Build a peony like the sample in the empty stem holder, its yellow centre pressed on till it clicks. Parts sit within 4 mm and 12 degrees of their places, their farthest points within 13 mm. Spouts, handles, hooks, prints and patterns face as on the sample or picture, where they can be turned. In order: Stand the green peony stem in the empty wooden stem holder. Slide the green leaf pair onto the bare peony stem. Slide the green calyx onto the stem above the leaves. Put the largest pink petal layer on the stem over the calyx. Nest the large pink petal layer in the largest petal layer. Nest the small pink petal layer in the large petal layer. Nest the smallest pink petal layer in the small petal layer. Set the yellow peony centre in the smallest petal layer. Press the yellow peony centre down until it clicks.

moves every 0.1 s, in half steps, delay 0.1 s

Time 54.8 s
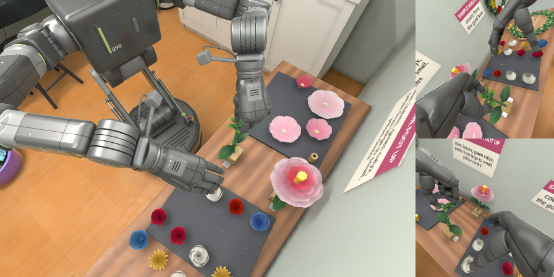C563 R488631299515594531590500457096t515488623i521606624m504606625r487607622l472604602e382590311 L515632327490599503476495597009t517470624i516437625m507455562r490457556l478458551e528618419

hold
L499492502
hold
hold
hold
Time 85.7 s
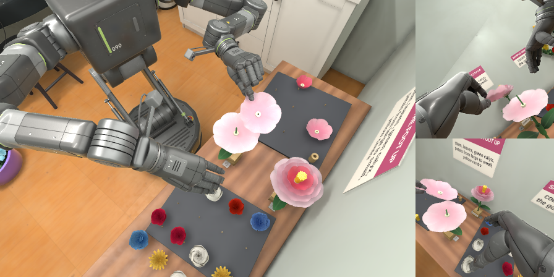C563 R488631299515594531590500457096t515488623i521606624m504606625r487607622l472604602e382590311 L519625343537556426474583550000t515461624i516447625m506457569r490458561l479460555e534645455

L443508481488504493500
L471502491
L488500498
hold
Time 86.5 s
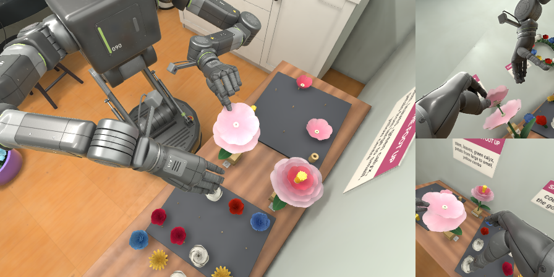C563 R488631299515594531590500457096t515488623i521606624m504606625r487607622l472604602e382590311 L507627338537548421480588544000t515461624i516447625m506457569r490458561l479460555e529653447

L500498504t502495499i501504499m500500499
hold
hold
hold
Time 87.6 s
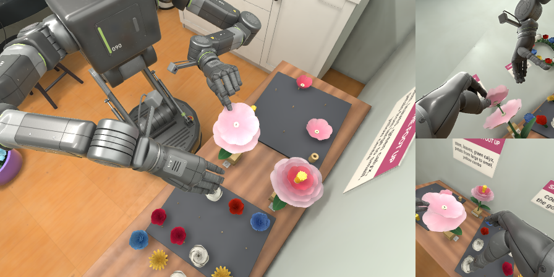C563 R488631299515594531590500457096t515488623i521606624m504606625r487607622l472604602e382590311 L507627338537548421480588544000t516460624i517446626m506457568r490458561l479460555e529653447

hold
L499500502494500498500
L499504502488500493500
L499508504476500489500
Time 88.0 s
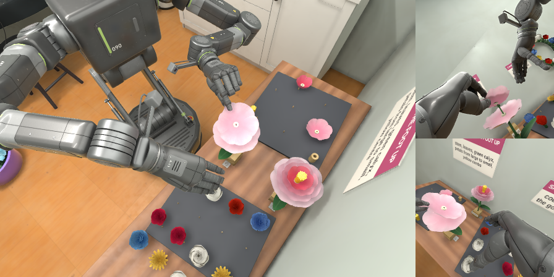C563 R488631299515594531590500457096t515488623i521606624m504606625r487607622l472604602e382590311 L507627338537548420480588543000t516460624i517447626m506457568r490458561l479460555e529653448

L498510506471500485500
L498512506468500483500e474548524
L498514506468500483500e473544522
L497510503473500487500
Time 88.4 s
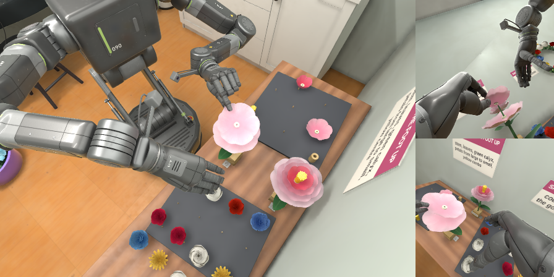C563 R488631299515594531590500457096t515488623i521606624m504606625r487607622l472604602e382590311 L508628338541530414488595528000t516460624i517447626m506457568r490458561l479460555e525661452

L497506503480500490500
hold
L499500502
hold
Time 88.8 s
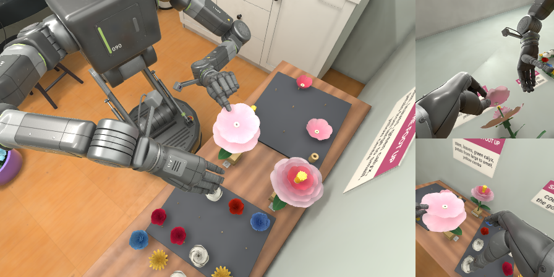C563 R488631299515594531590500457096t515488623i521606624m504606625r487607622l472604602e382590311 L507630339542516411494599514000t516460624i517447626m506457568r490458561l479460555e521666454

hold
hold
hold
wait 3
L499502502
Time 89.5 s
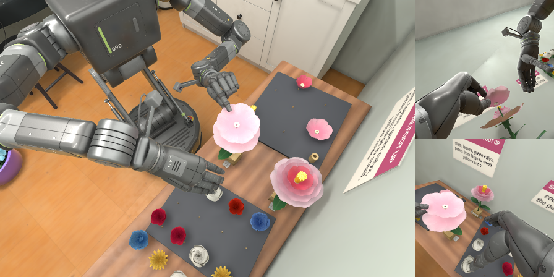C563 R488631299515594531590500457096t515488623i521606624m504606625r487607622l472604602e382590311 L507630338542515411494599514000t516460624i517447626m506457568r490458561l479460555e521666454

L500508500
L500512500
L500510500
L499508502497500501500
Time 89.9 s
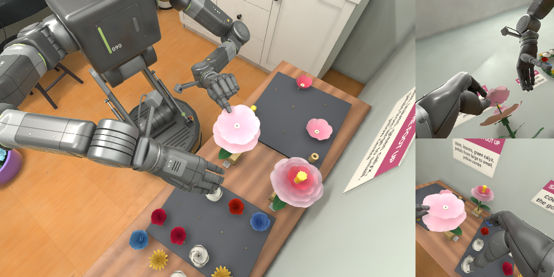C563 R488631299515594531590500457096t515488623i521606624m504606625r487607622l472604602e382590311 L508631338542515411494599514000t516460624i517447626m506457568r490458561l479460555e521667454

L499508502
L499508502495500502500t501497499i500505498
L499510502495500502500
L499514502497500503500
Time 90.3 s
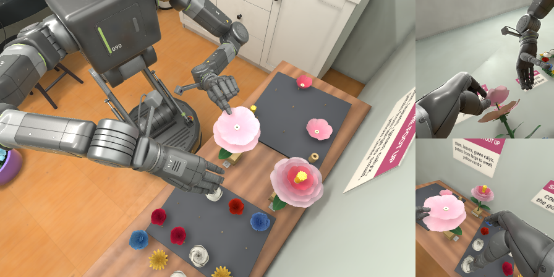C563 R488631299515594531590500457096t515488623i521606624m504606625r487607622l472604602e382590311 L508633338542514410493599512000t516461624i516447626m506457568r490458561l479460555e520668454

L499516502
L499510502
hold
hold
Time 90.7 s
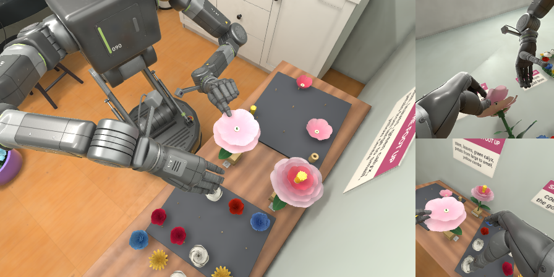C563 R488631299515594531590500457096t515488623i521606624m504606625r487607622l472604602e382590311 L508636338542514410492599511000t516461624i516447625m506457568r490458561l479460555e518670455

hold
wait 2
L499502502504500501500
L499508502507500503500
L499510502509500504500
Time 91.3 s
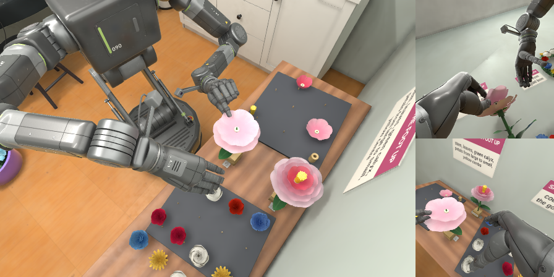C563 R488631299515594531590500457096t515488623i521606624m504606625r487607622l472604602e382590311 L508637338542515411492599513000t516461624i516447625m506457568r490458561l479460555e518670455

L499510502507500503500
L499506502505500504500
hold
hold
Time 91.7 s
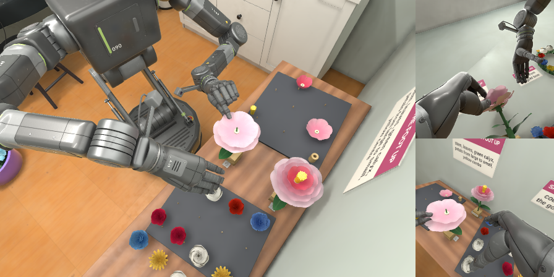C563 R488631299515594531590500457096t515488623i521606624m504606625r487607622l472604602e382590311 L508639338541520411489598517000t516461624i516447625m506457568r490458561l479460555e518669456

hold
hold
Lt500497499i500502499
Lt500499500i500501500
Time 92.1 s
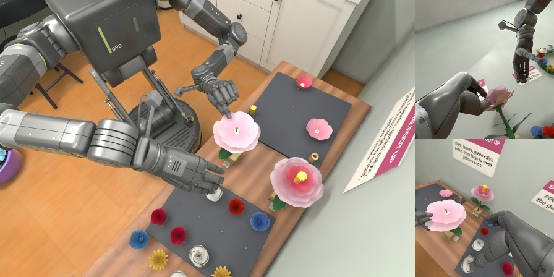C563 R488631299515594531590500457096t515488623i521606624m504606625r487607622l472604602e382590311 L508639338541520411489598517000t516461624i516447625m506457568r490458561l479460555e518670456

Lt500501500i500499500
Lt500502500i500499500
Lt500503500i500498500
Lt500503500i499497500
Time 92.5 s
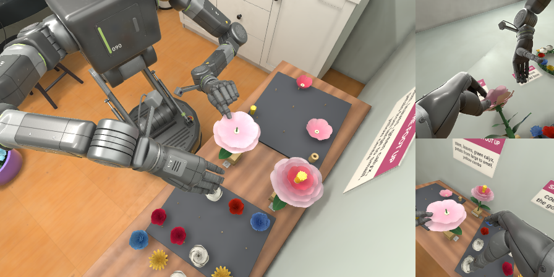C563 R488631299515594531590500457096t515488623i521606624m504606625r487607622l472604602e382590311 L508639338541520411489598517000t515463624i516445626m506457568r490458561l479460555e518670456

Lt500507500i499492500m500500502r500501502l500500501
Li499492500r500501503l500501502
Lm500499503r500501503l500501504
Lt500502500m500500502l501501503
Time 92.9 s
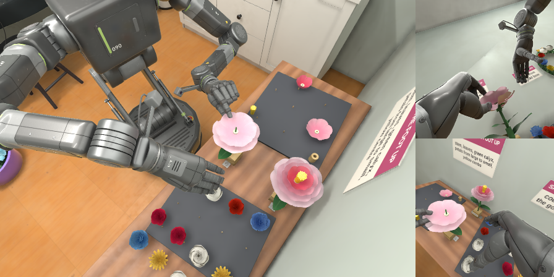C563 R488631299515594531590500457096t515488623i521606624m504606625r487607622l472604602e382590311 L508639338541520411489598517006t515469624i515438625m506456570r490459563l478461556e518670456

Lm500500502r500500502
Li500499500m500500502l500500501
Lm500500502
hold
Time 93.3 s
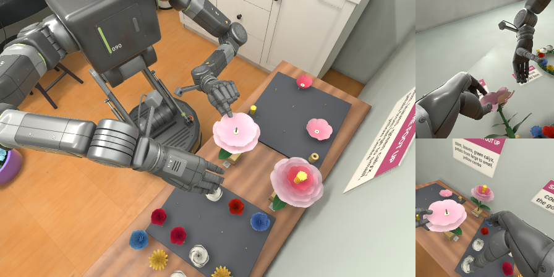C563 R488631299515594531590500457096t515488623i521606624m504606625r487607622l472604602e382590311 L508639338541520411489598517008t515470624i515436626m507456573r490459565l479461559e518670456

L499494504m500500501
L494488511
L488478519
L484472526
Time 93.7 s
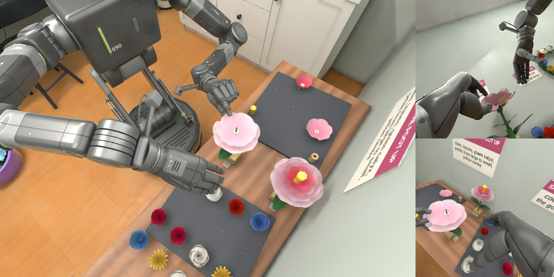C563 R488631299515594531590500457096t515488623i521606624m504606625r487607622l472604602e382590311 L507638339541520411489598517009t515470624i515436626m507456574r490459565l478461559e519669456

L486466531e515484510
L495454535504500501500
L519450529511498504500
L561466508520496510500
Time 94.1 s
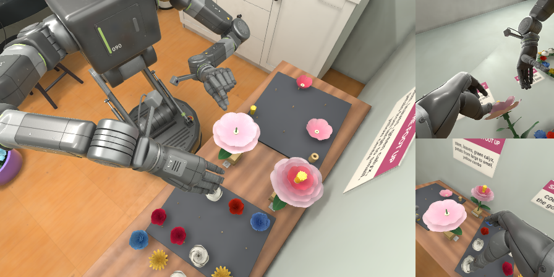C563 R488631299515594531590500457096t515488623i521606624m504606625r487607622l472604602e382590311 L506631345541522412488598519009t515470624i515436626m507456574r490459565l478461559e521667458

L598484490527494514500
L617496480528494517500e546426515
L619498481530494518500
L620504483530494518500
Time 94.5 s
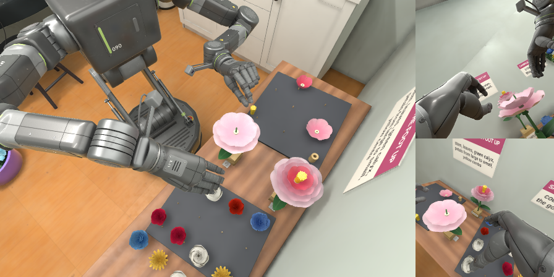C563 R488631299515594531590500457096t515488623i521606624m504606625r487607622l472604602e382590311 L523629343541540418479592534009t515470624i515436626m507456574r490459565l478461559e529656460

L615514490532494518500
L611530499532494518500
L603546509532494517500e520446520
L595562519532494517500
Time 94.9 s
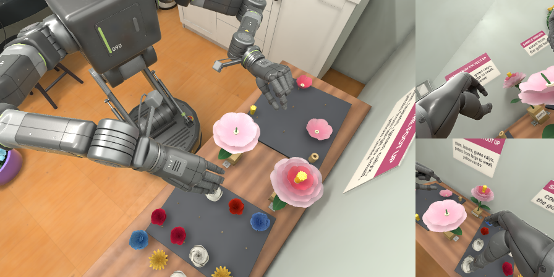C563 R488631299515594531590500457096t515488623i521606624m504606625r487607622l472604602e382590311 L545634342538560430467580551009t515470624i515436626m507456574r490459565l478461559e535643463

L584572526532494518500
L579578530530494518500
L579580530530496518500
L580580530530494516500
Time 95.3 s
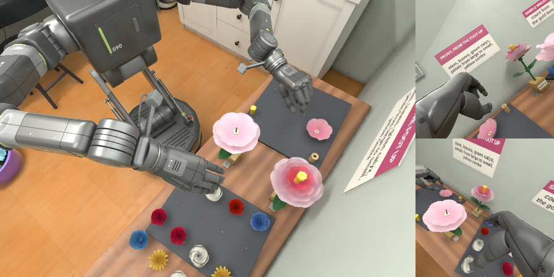C563 R488631299515594531590500457096t515488623i521606624m504606625r487607622l472604602e382590311 L562649347533577446456563564009t515470624i515436626m507456574r490459565l478461559e537636468

L579576530530494516500
L573574528529494515500e505478487
L564564524525496514500
L549548518518496509500
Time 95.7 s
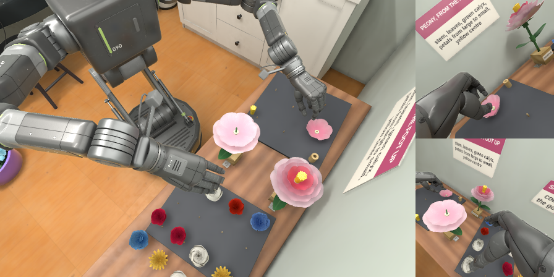C563 R488631299515594531590500457096t515488623i521606624m504606625r487607622l472604602e382590311 L578666354525590464448543573009t515470624i515436626m507456574r490459565l478461559e538631466

L531532514512498507500
L514514508
hold
hold
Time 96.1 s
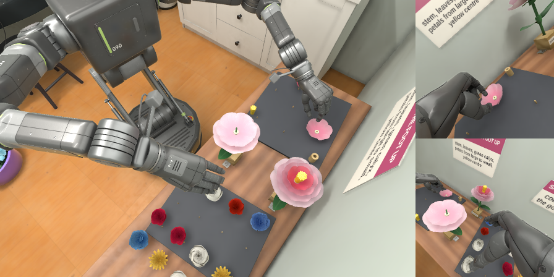C563 R488631299515594531590500457096t515488623i521606624m504606625r487607622l472604602e382590311 L583670355522593469446537575009t515470624i515436626m507456574r490459565l478461559e538631465

hold
hold
hold
L496496499
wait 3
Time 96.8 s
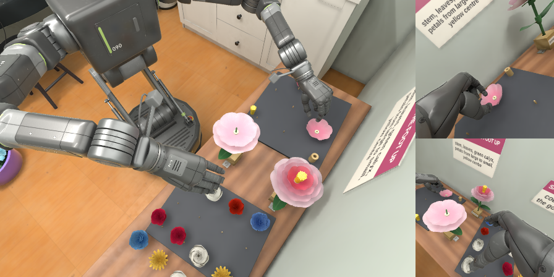C563 R488631299515594531590500457096t515488623i521606624m504606625r487607622l472604602e382590311 L582670355522593470446538575009t515470624i515436626m507456574r490459565l478461559e538631465

hold
hold
L497498501
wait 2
L497508501
L498520499
L498530499
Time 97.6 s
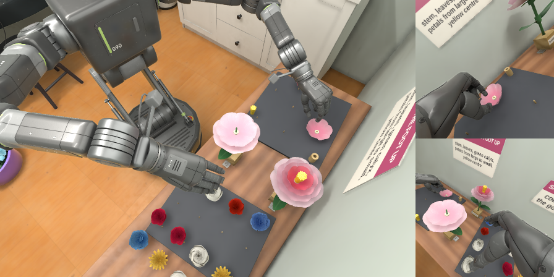C563 R488631299515594531590500457096t515488623i521606624m504606625r487607622l472604602e382590311 L582671355522593470446538575009t515470624i515436626m507456574r490459565l478461559e538631465

L499530497
L502526494
L503516493
L504506495
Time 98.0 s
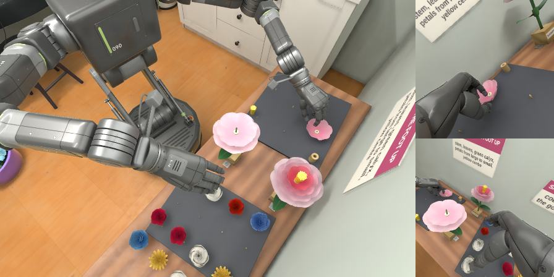C563 R488631299515594531590500457096t515488623i521606624m504606625r487607622l472604602e382590311 L583677354522593469446538575009t515470624i515436626m507456574r490459565l478461559e537634464

L501502498
hold
hold
L497496501
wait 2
L497496501
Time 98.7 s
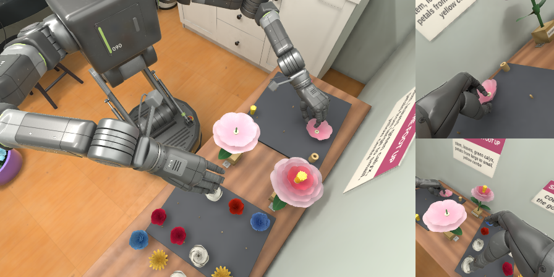C563 R488631299515594531590500457096t515488623i521606624m504606625r487607622l472604602e382590311 L583678354522593470446538575009t515470624i515436626m507456574r490459565l478461559e537635463

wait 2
Lt500496500i501506500
hold
Li500506500
Lt499496500i500506500
Li500506500
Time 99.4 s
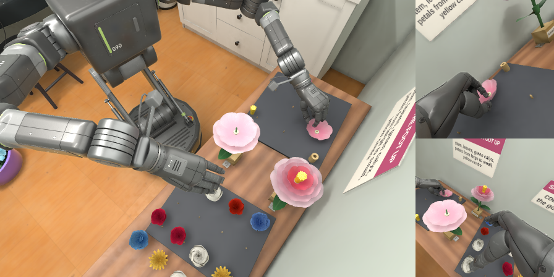C563 R488631299515594531590500457096t515488623i521606624m504606625r487607622l472604602e382590311 L583678354522593470446538575002t515466624i516442626m507456574r490459565l478461559e537634463

Lt500496500i501506499
Lt500496500
Lt500496500i500502500
Lt501497499i501504499
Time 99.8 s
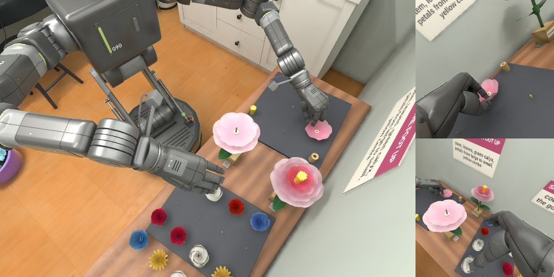C563 R488631299515594531590500457096t515488623i521606624m504606625r487607622l472604602e382590311 L583678354522593470446538575000t515463624i516447626m507456574r490459565l478461559e537634463

Li501506498m500500498r500500498l501499498
Lt500497499i501508498m500500497r500500497
Lt500495499i501506499m500500497l501500497
Lm500500497r499500497l500500498
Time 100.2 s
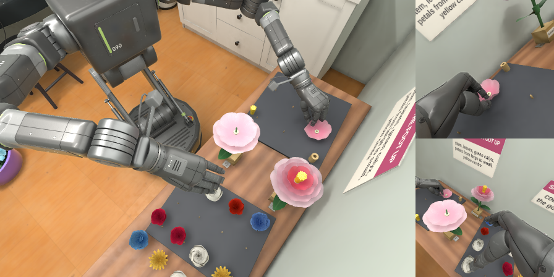C563 R488631299515594531590500457096t515488623i521606624m504606625r487607622l472604602e382590311 L583678354522593470446538575000t515463624i517449625m507456572r490459564l479460558e537634463

hold
hold
L497486501
L497472501
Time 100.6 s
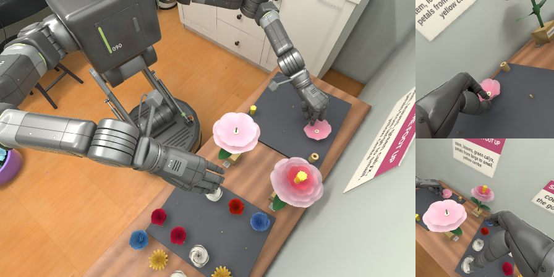C563 R488631299515594531590500457096t515488623i521606624m504606625r487607622l472604602e382590311 L583678354522593470446538575000t515463625i517450625m507456569r490460561l479460556e537634463

L497454501
L492442499
L470424495494500498500e505476508
L446412490489498496500t501494498i500503499m500500499r500499499l500499499e504480512
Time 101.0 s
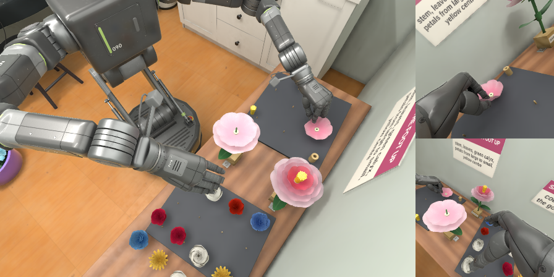C563 R488631299515594531590500457096t515488623i521606624m504606625r487607622l472604602e382590311 L583671354522593469446538575000t515463625i517450625m507456569r490460561l479460556e538632463

L425406484483498494500e502488511
L417408481481498493500e502494507
L415410483481498493500
L413408482481498493500
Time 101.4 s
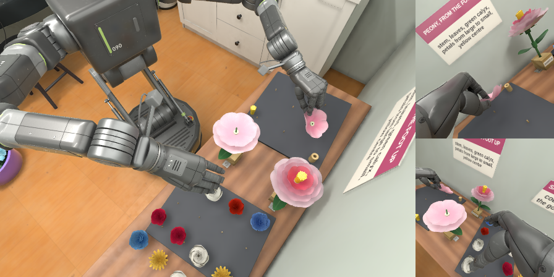C563 R488631299515594531590500457096t515488623i521606624m504606625r487607622l472604602e382590311 L571655351526589461446546571000t515463625i517450625m507456568r490459560l478459555e538629466

L413408480481498493500
L413410480482500491500
L411412481482498491500
L407418480481498493500e501492458
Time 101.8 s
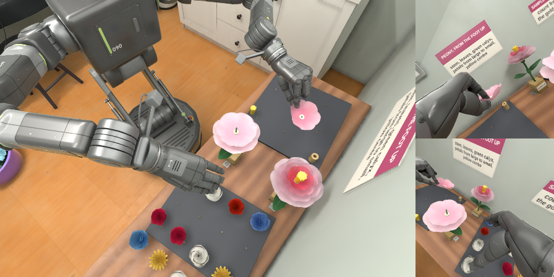C563 R488631299515594531590500457096t515488623i521606624m504606625r487607622l472604602e382590311 L555638347531582451448557564000t515463625i517450625m507456568r490459560l478459555e539629463

L397436478481498493500e498498448
L388458475481498493500e494510438
L380484474481498493500e487528427
L378504473481500493500e479538419
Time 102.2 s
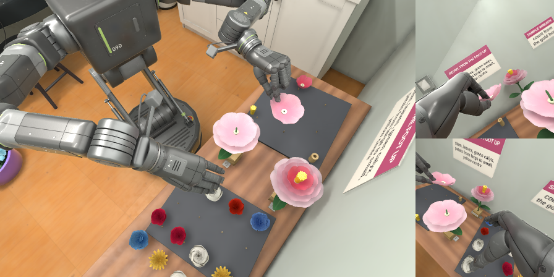C563 R488631299515594531590500457096t515488623i521606624m504606625r487607622l472604602e382590311 L537625342535574442451567555000t515463625i517450625m507456568r490459560l478459555e538628454

L381516474481500493500e474544417
L390516475483498494500e469542418
L413514482487498495500e471532431
L438508487491500496500
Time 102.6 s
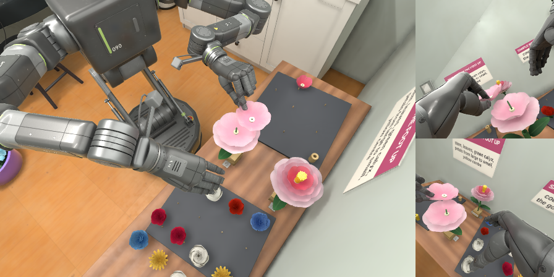C563 R488631299515594531590500457096t515488623i521606624m504606625r487607622l472604602e382590311 L515626337539564434453575546000t515463625i517450625m507456568r490459560l478459555e534636439

L468504494
L487502499498500499500
hold
hold
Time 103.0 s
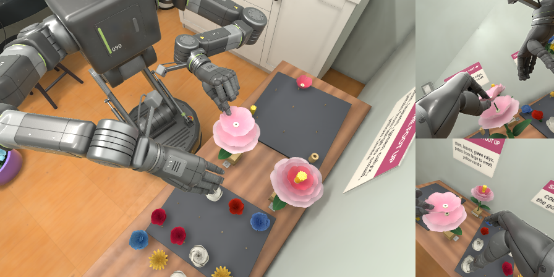C563 R488631299515594531590500457096t515488623i521606624m504606625r487607622l472604602e382590311 L507628335540561432454578543000t515463625i517450625m507456568r490459560l478459555e531639432

L499496502
hold
hold
L499498502
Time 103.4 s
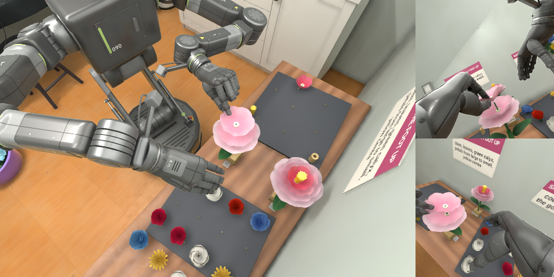C563 R488631299515594531590500457096t515488623i521606624m504606625r487607622l472604602e382590311 L507628335540561432454578543000t515463625i517450625m507456568r490459560l478459555e531639432

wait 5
L501500503
hold
hold
hold
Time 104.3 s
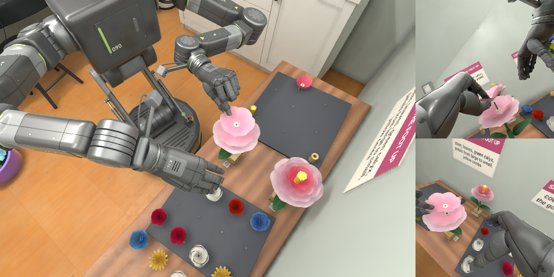C563 R488631299515594531590500457096t515488623i521606624m504606625r487607622l472604602e382590311 L507628335540561432454578543000t515463625i517450625m507456568r490459560l478459555e531639433

L501504503
L503512503
L503514503
L501510503
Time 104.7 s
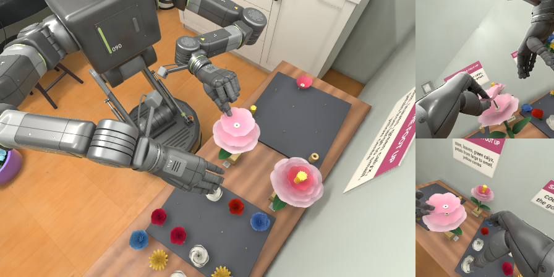C563 R488631299515594531590500457096t515488623i521606624m504606625r487607622l472604602e382590311 L507630335540561432454578543000t515463625i517450625m507456568r490459560l478459555e531640433

L499508502
L499508502502500501500
L499508502503500503500
L499508502502500505500
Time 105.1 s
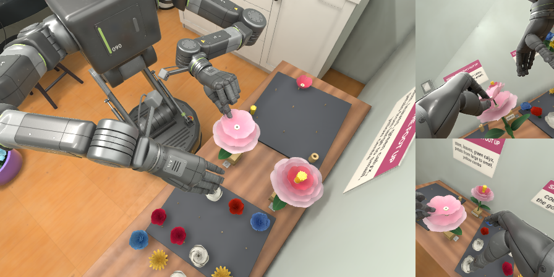C563 R488631299515594531590500457096t515488623i521606624m504606625r487607622l472604602e382590311 L508632335540562432454578543000t515463625i517450625m507456568r490459560l478459555e531641434

L499512502
L499514502
hold
hold
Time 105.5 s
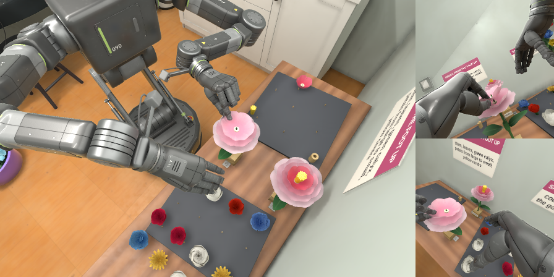C563 R488631299515594531590500457096t515488623i521606624m504606625r487607622l472604602e382590311 L507634335539563432453576544000t515463625i517450625m507456568r490459560l478459555e530642434

hold
hold
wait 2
L501502503503500503500
L502504501507502505500
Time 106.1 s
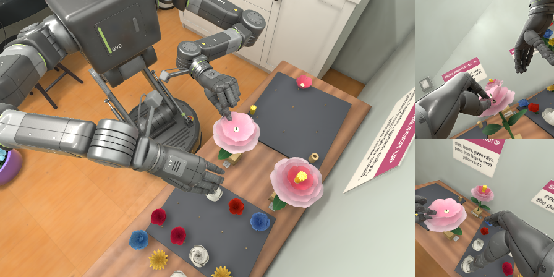C563 R488631299515594531590500457096t515488623i521606624m504606625r487607622l472604602e382590311 L508635335538563433452576544000t515463625i517450625m507456568r490459560l478459555e530643435

L502504501509502505500e504488500
L502502501507502505500
L500500500505500504500
hold
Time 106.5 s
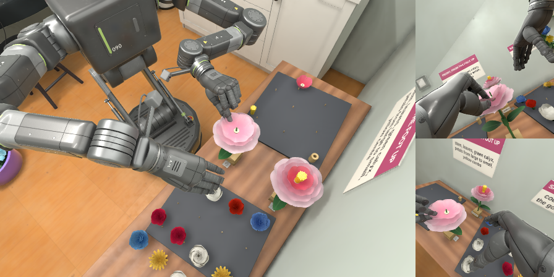C563 R488631299515594531590500457096t515488623i521606624m504606625r487607622l472604602e382590311 L508636335536568435450572548000t515463624i517450625m507456568r490459560l478459555e531641435

hold
hold
Lt501496499i500502500
Lt500499500i500501500
